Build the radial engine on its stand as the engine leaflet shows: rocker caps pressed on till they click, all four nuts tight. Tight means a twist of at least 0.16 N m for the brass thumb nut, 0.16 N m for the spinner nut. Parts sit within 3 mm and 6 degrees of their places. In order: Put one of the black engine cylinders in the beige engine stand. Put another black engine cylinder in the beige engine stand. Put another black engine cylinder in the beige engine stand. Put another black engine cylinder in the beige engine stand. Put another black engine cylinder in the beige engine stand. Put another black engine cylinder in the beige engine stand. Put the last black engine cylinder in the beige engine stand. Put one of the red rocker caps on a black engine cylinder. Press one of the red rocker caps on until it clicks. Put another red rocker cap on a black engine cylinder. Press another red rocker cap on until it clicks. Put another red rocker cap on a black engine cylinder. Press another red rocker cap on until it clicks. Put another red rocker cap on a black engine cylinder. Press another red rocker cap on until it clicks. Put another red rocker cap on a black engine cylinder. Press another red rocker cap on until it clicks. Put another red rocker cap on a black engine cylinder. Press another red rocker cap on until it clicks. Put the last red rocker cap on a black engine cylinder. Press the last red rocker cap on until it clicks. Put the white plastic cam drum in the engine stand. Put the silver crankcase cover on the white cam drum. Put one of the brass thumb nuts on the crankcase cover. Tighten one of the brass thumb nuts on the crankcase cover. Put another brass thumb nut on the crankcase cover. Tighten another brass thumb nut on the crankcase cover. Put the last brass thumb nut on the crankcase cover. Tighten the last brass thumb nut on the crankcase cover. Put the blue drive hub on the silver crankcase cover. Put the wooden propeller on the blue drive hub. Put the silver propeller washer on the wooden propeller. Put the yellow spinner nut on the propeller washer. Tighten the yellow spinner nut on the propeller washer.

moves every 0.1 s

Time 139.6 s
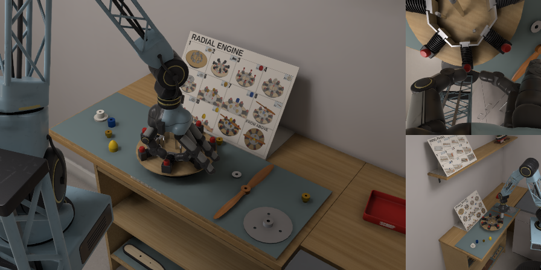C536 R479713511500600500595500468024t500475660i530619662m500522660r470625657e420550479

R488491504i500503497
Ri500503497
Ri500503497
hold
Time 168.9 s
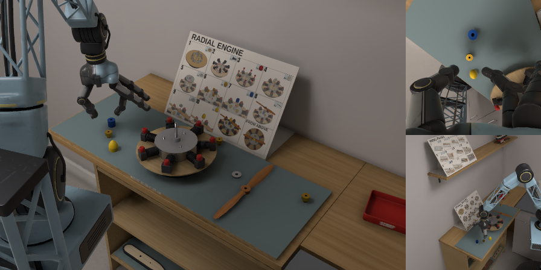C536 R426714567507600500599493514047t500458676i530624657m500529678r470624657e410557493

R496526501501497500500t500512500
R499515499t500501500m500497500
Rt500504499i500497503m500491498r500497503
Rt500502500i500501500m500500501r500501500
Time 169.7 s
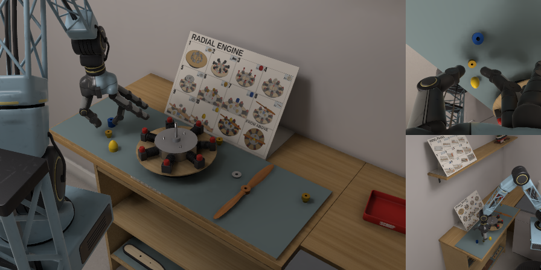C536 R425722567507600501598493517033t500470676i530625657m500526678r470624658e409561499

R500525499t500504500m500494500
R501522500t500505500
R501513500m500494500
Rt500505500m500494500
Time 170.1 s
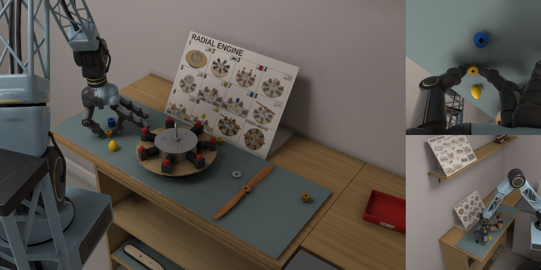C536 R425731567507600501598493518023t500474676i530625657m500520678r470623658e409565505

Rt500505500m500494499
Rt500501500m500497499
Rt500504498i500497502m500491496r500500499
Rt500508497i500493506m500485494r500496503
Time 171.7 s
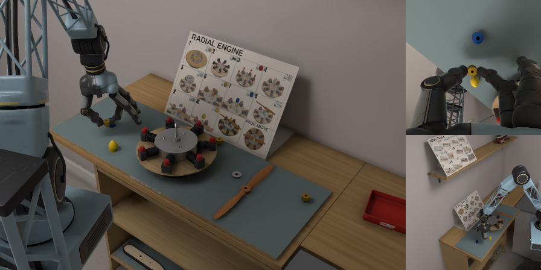C536 R425721567507600501598493518017t500476675i530598675m500516678r470597675e410560497

hold
R501499498500499500500
R511492493500495500500
R522484486500489500500
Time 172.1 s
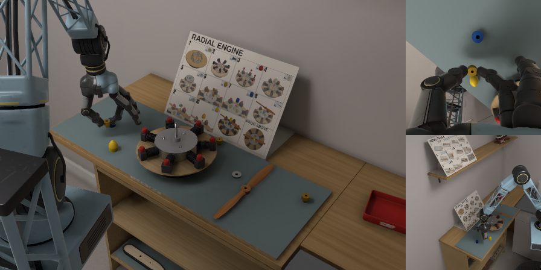C536 R427720566507600501598493521017t500476675i530595676m500516678r470594676e412559496

R534475479500483501500
R541471474500479501500
R545469473500477500500
R546468472499476500500
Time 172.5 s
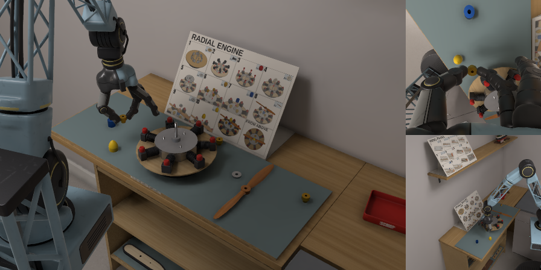C536 R443708556506600504587493548017t500476675i530595676m500516678r470594676e421551481

R545468472499476500500
R545468472499477500500
R545468471499477500500
R546468472499476500500
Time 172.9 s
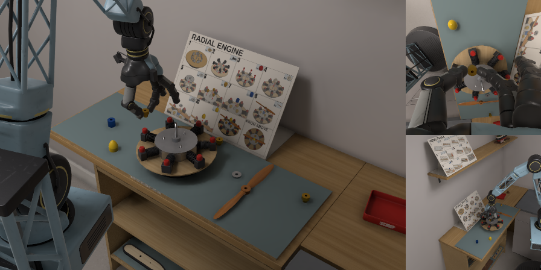C536 R462695544504600506566493575017t500476675i530595676m500516678r470594676e427546464

R547470472500476500500
R546476472500476500500
R540499475499478499500
R533525480499482499500
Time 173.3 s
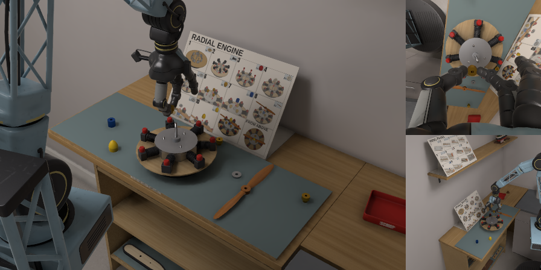C536 R481686533502600507536492593017t500476675i530595676m500516678r470594676e429544455

R520544489499490500500
R508548495
R500540499
R498528500500500499500
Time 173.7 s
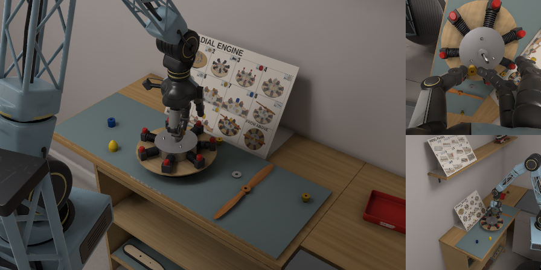C536 R486704530501600506528494596017t500476675i530595676m500516678r470594676e439548465

R499513500
R499504500
hold
hold
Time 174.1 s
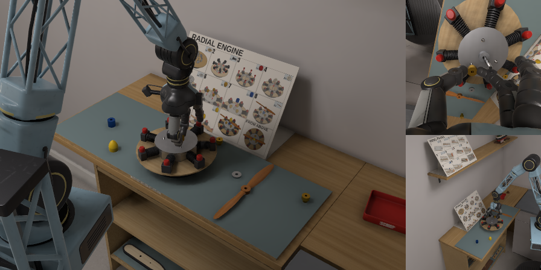C536 R486708530502600507527493596017t500476675i530595676m500516678r470594676e440549468

R500502500
R499504499499500499500
R499504500
R499503500
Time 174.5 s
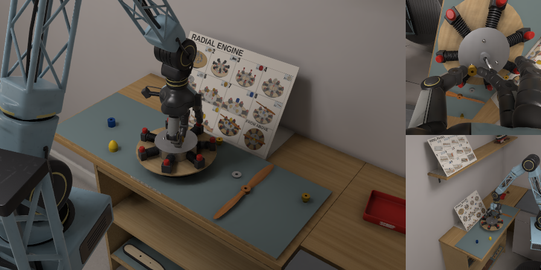C536 R485709530502600506527494596017t500476675i530595676m500516678r470594676e440549469

R500503500
R501504499
R500505500
R500504500500503500500
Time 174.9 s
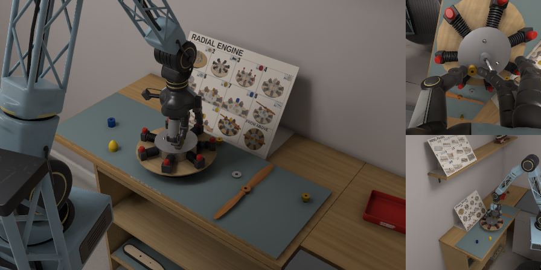C536 R486711530503600506527494596017t500476675i530595676m500517678r470594676e441550470

R500502500500517500500
R500500500500533500500
R500500500500542500500
R500500499500543500500
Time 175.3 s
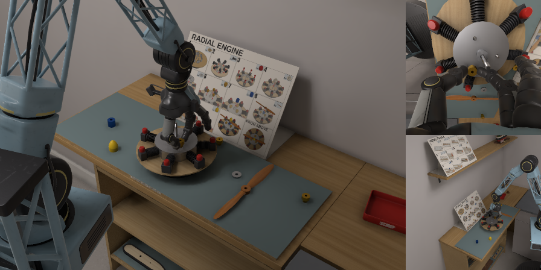C536 R486711530504600504563494577017t500477675i530595676m500517678r470594676e438550473

R500500499500543500500
R500501499500543499500
R500501499500544499500
R500500499500544500500
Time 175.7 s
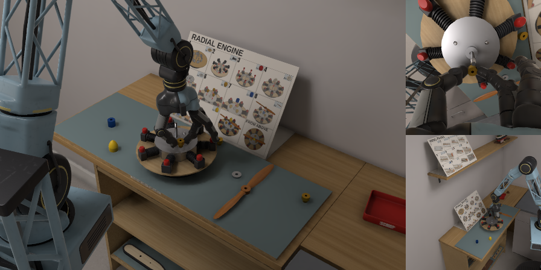C536 R486711529506600501597494524016t500477675i530595676m500517678r470594676e432551478

R500500499500545500500
R500500499499545500500
R500500499499536500500
R500500499500518500500
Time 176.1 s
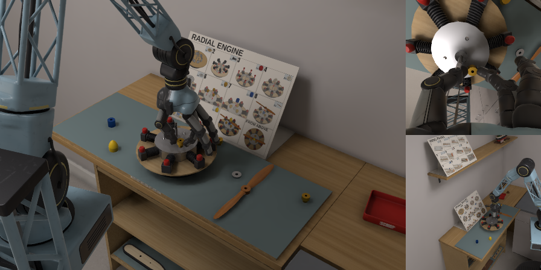C536 R486712529505600497593494463016t500477675i530595676m500517678r470594676e427553483

R500500499
hold
hold
Rt500506498m500492497
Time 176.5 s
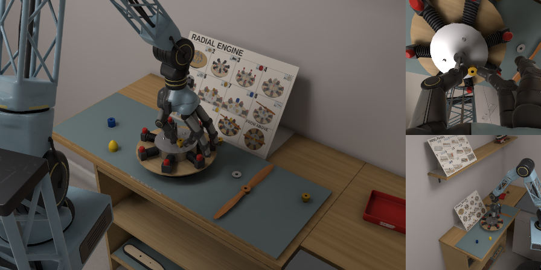C536 R486711529505600497591494459016t500477675i530595676m500516678r470594676e427553484

R500500499500496500500t500499500m500499500
R499501500502482499500m500501500
R499502500504467499500
R499502500502459499500t500499500m500500499
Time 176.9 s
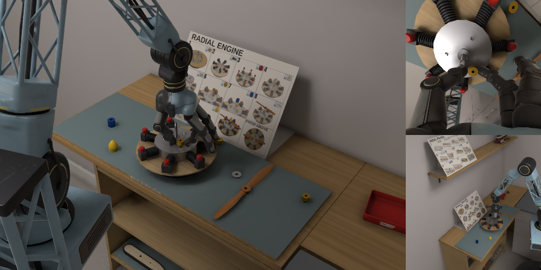C536 R486712529506600502599494490020t500476676i530595676m500519679r470594676e429552480

R499501501499456499500t500498500i500502499m500500499r500502499
R499500502498455499500t500496500m500502500
R500499500497455500500t500498500m500502500
R501500499497456499500m500502500
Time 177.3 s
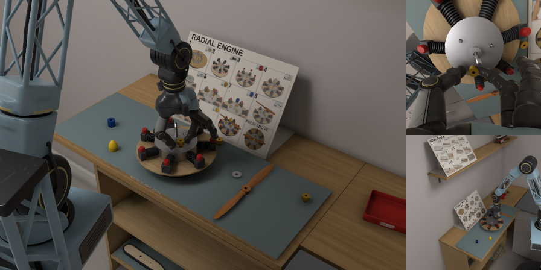C536 R486712529506600503584493554025t500473676i530597675m500521678r470596675e434551476

R500500500497456499500i500523486m500499499r500523487
R499500500497455499500t500504500i500528482m500499500r500529482
R500499500497456499500m500498500
R501500500498471500500t500504500
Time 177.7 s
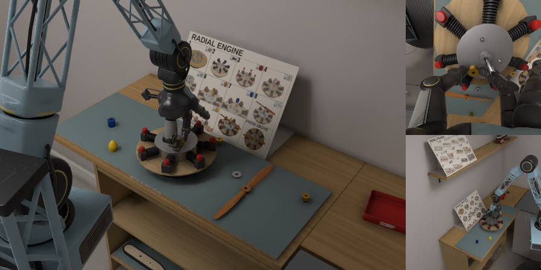C536 R485712529507600503535495594022t500476676i530623658m500521678r470623658e439550473

R500500500500490500500t500503499i500502498m500494498r500502498
R500500500501515501500t500506498i500497503m500487496r500497503
R500500500502537501500t500507497i500493506m500486495r500493506
R500500500503548501500i500493506r500493506
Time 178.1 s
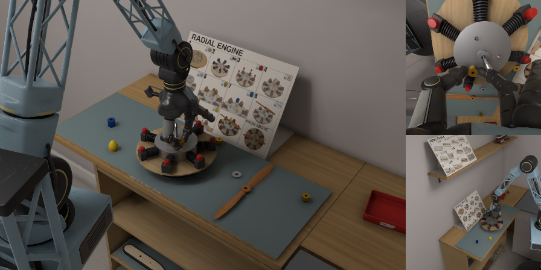C536 R486712530506600503562494578017t500478675i530620661m500518677r470620661e438551474

R499499499503550501500t500507498i500492506m500489496r500492506
R499499499503549501500t500505499i500492506m500490497r500492506
R500500500503548501500i500492506m500491497r500492506
R500500500504549501500t500504499i500492505r500492505
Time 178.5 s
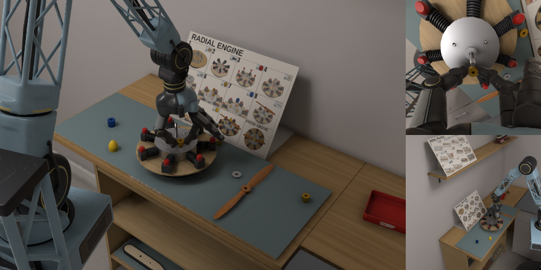C536 R486712529506600503598493517017t500478675i530611668m500518678r470611668e433551477

R499500500504550501500t500503499m500493497r500494504
R499500500503549501500t500501500i500499500m500495499r500499501
R500500500502533501500i500503498m500498499r500502499
R500499500501511500500t500499500i500502499m500499500r500503498
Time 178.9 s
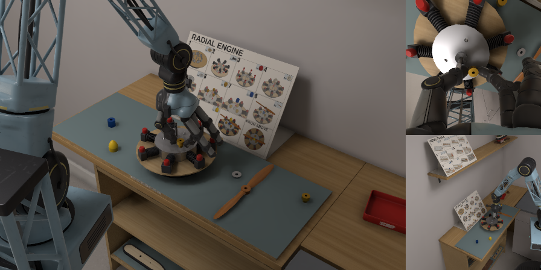C536 R486712529506600503592496461018t500478675i530608670m500519678r470609670e428552480

R500500499499485499500i500501500m500500499
R500500500497463499500t500499500i500501500
R500500500497452499500t500499500m500501500
R500499500497450499500t500497500m500502500
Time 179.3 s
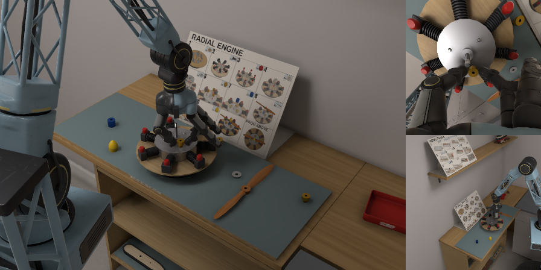C536 R486712529506600503599493513022t500476675i530610669m500521678r470607671e431551478

R500500499497451499500
R500500500497452499500
R500500500497452499500t500501500i500515488m500498500r500518486
R500500500497452499500t500500501m500499500
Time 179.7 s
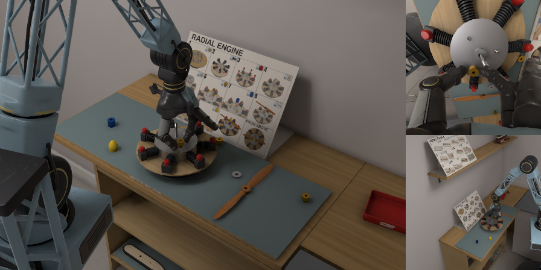C536 R485712529506600503566494575024t500474675i530617664m500522678r470615665e436551474

R500500500497452499500t500506499i500511491m500491497r500513490
R500500500498466499500t500513496i500500499m500480492r500501499
R500499500t500518493i500493506m500473488r500493506
R499499500501513500500t500511496i500492506m500480492r500492506
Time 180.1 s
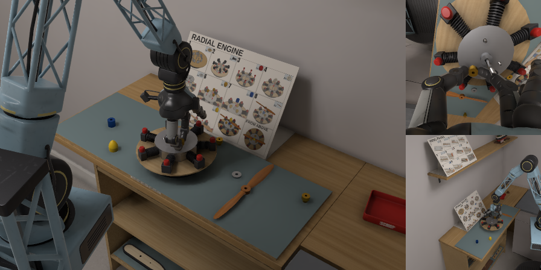C536 R486712529506600503533495594015t500479675i530619662m500518677r470619662e440550472

R500499500502535501500t500506498i500492506m500487496r500492506
R500499500503547502500i500492506m500489496r500492506
R500499500503550502500t500505498i500492505m500489496r500492505
R499499500503550501500t500504499i500492505m500491497r500492505
